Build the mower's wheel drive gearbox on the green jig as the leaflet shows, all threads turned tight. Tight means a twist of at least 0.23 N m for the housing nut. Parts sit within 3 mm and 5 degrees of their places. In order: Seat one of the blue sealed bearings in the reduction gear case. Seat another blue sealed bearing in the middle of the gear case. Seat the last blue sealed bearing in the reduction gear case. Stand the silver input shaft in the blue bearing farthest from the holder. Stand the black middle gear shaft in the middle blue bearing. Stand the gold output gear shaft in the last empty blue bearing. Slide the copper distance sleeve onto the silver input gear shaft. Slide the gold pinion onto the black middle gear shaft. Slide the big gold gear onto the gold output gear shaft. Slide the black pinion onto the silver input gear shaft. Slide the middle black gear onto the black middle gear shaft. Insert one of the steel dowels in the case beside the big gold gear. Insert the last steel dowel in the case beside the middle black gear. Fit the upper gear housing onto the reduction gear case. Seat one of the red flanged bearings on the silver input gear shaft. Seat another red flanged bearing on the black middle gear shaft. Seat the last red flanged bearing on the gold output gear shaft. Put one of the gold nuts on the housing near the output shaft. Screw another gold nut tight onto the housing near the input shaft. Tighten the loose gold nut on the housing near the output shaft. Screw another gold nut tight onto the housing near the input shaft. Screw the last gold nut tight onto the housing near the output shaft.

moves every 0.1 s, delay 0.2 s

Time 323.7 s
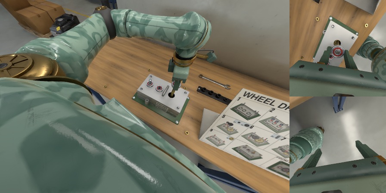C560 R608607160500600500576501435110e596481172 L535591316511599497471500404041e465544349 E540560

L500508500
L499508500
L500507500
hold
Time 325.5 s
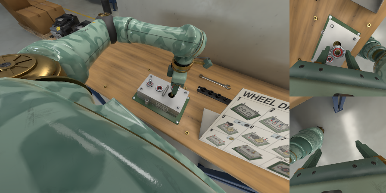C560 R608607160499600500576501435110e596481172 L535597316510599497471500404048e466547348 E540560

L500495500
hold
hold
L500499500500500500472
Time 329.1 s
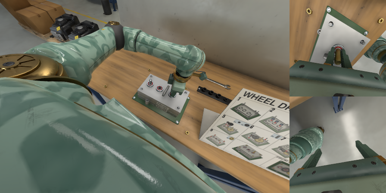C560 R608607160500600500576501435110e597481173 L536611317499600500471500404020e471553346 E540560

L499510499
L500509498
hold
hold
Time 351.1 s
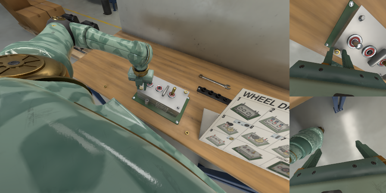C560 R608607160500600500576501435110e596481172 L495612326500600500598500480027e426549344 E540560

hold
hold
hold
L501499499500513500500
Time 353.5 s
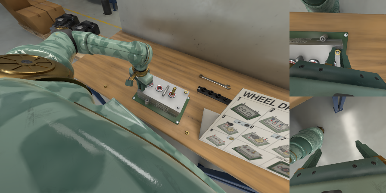C560 R608606160500600500576501435110e596481172 L494613326499600499436500577016e425555343 E540560

L503500501500561498500
L503500501500561498500
L503499500500561499500
L503499500500548499500
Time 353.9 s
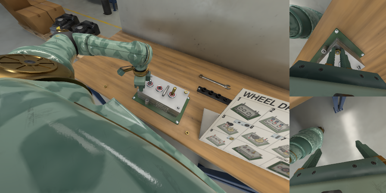C560 R608606160500600500576501435110e596481172 L494613326499600500518501598016e425557342 E540560

L503499500500525499500
hold
hold
L503499500500500499511
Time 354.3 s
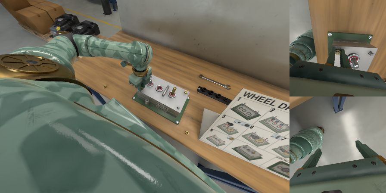C560 R608606160500600500576501435110e596481172 L494613326499600500566501575016e424558341 E540560

hold
hold
hold
L499500499500496500500
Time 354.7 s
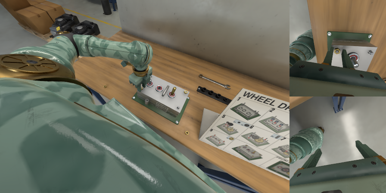C560 R608607160499600500576501435110e596481172 L494613326500600500566500575027e424558341 E540560

L499500499500476500500
L500500500499454500500
L500500500500442500500
L500500500500439500500
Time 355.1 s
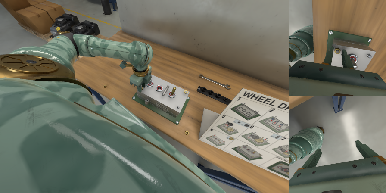C560 R608607160500600500576501435110e596481172 L494613326500600499539501592027e424558342 E540560

L500499500500439500500
L499499500500439500500
L499500500500439500500
L500500500500439500500
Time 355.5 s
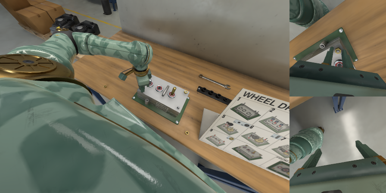C560 R608607160500600500576501435110e596481172 L495613326500600499464501593027e425556342 E540560

L500500500500439500500
L500499500500440500500
L500499500500439500500
L499500499499440500500
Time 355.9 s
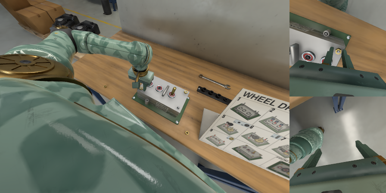C560 R608607160500600500576501435110e596481172 L495613326500600500405500532027e425555343 E540560

L499500500499440500500
L500500500500439501500
L500499500500439501500
L500499499500440500500
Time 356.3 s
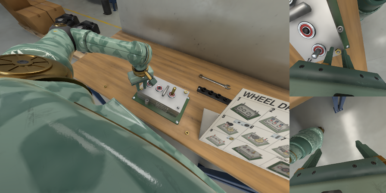C560 R608607160500600500576501435110e596481172 L494613326500600499414500448027e424553343 E540560

L500500499500439500500
L500500500500439500500
L500500500500439500500
L500499500500440500500
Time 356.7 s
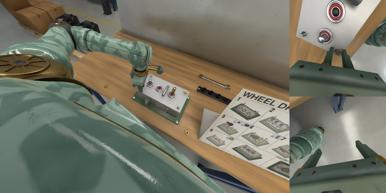C560 R608607160500600500576501435110e596481172 L495613326500600500485500401027e425552344 E540560

L500499500500440500500
L499500500500439500500
L499500500500439500500
L500500500500444500500
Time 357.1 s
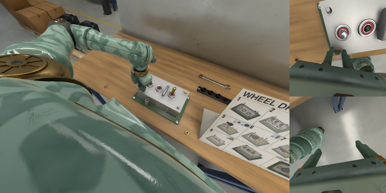C560 R608607160500600500576501435110e596481172 L495613326500600500566500425027e425550344 E540560

L500499500500464500500
L500499500500486500500
hold
hold
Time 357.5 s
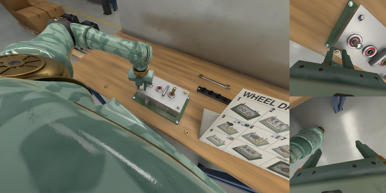C560 R608607160500600500576501435110e596481172 L494613326500600500598500480027e426549344 E540560

L500500499500500499473
hold
hold
hold
L501500499499504500500
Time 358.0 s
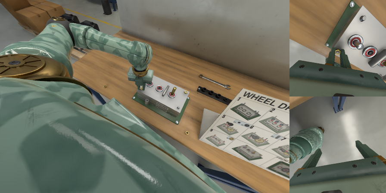C560 R608606160500600500576501435110e596481172 L494613326500600500598500480016e425549344 E540560

L501500499499525500500
L501500499500547500500
L501500499500558500500
L501500499500561500500
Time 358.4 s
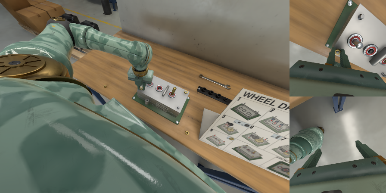C560 R608607160500600500576501435110e596481172 L494613326500600500595500467016e425549344 E540560

L501500500500562500500
L501500500500562500500
L501500500500561500500
L501500500500561500500
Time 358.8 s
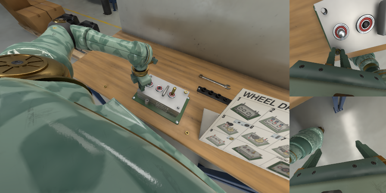C560 R608607160500600500576501435110e596481172 L494613326500600500538500407016e425551344 E540560

L501500500500561499500
L501500501500562499500
L501500501500562499500
L501500501500561500500
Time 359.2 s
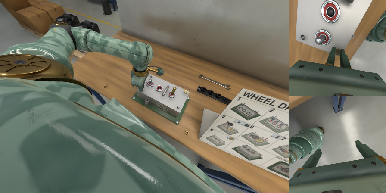C560 R608607160500600500576501435110e596481172 L494613326500600499454499411016e425552344 E540560

L501500501500561499500
L501500501500561499500
L502500501501562499500
L502500502501561499500
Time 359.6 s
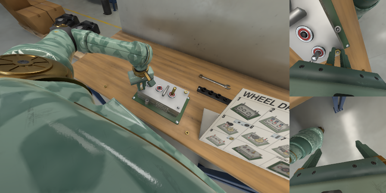C560 R608607160500600500576501435110e596481172 L494613326500600499402500478016e425554343 E540560

L502500502500561499500
L502500501500562499500
L503500501500562499500
L503500501500561499500
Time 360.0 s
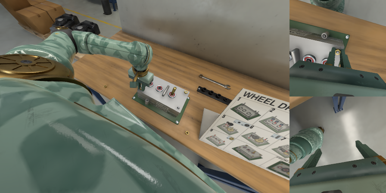C560 R608607160500600500576501435110e596481172 L494613326499600499421500561016e425555343 E540560

L503500501500561498500
L503500501500561498500
L503500500500562498500
L503500500500558499500
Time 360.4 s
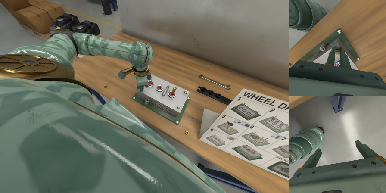C560 R608606160500600500576501435110e596481172 L494613326499600499496500600016e425557342 E540560

L503500500500537499500
L503500500500515499500
hold
hold
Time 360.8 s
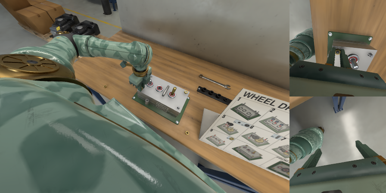C560 R608606160500600500576501435110e596481172 L494613326499600500564501577016e424559341 E540560

L503500500500500499511
hold
hold
hold
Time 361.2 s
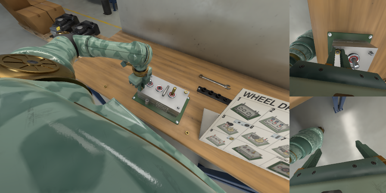C560 R608606160500600500576501435110e596481172 L494613326499600500566501575018e424559341 E540560

L499499499500496500500
L499499499500476500500
L500500500500454500500
L500500500500442500500
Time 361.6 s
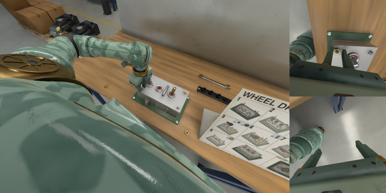C560 R608607160500600500576501435110e596481172 L494613326500600500565500576027e424559341 E540560

L500500500500439500500
L500499500500439500500
L500499500500439500500
L499499500500440500500
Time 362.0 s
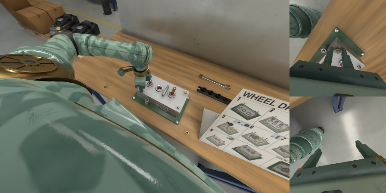C560 R608607160500600500576501435110e596481172 L495613326500600500496500600027e424557342 E540560

L499500500500440500500
L500500500500439500500
L500500500500439500500
L500499500500439500500
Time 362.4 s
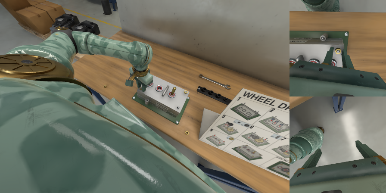C560 R608607160500600500576501435110e596481172 L494613326500600500415500553027e425555343 E540560

L499500499499439500500
L500500500499439500500
L500500500500440500500
L500499500500440500500
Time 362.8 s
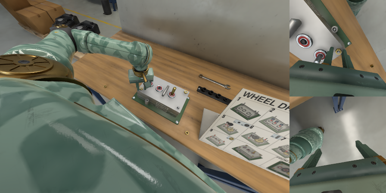C560 R608607160500600500576501435110e596481172 L494613326500600499402500478027e425554343 E540560

L500499499500440500500
L499500500500439501500
L500500500500439500500
L500500500500439500500
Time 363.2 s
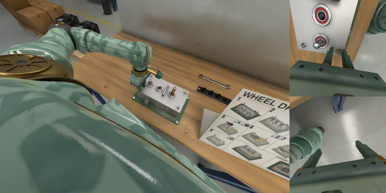C560 R608607160500600500576501435110e596481172 L494613326501600500453500412027e425552343 E540560

L500500500499440500500
L500499500499439500500
L500499500500439500500
L499500499500440500500
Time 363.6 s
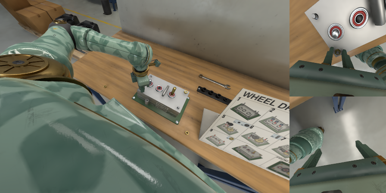C560 R608607160500600500576501435110e596481172 L495613326500600500538500407027e425551344 E540560

L499500499500443500500
L500499500500464500500
L500500500500486500500
L500500500
